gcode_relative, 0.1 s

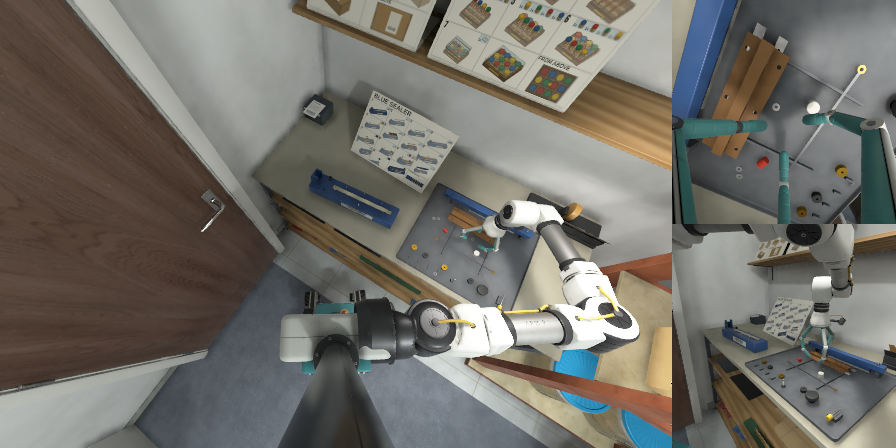R 363 -601 59, 3 0 -100, -81 59 -2, 58, tips 0 -32 176, 32 19 191, -32 18 188. Base. Camera 42 -14 1103, 36 0 -93, -3 -100 -1

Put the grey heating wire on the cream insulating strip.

G91 G1 X-5.1 Y2.5 Z-0.9 A0.0 B0.0 C0.0 S40.1
M100 (thumb) 0.0 3.2 -0.5
M100 (index) -3.6 -1.6 -1.0
M100 (middle) 2.3 -1.5 -0.1
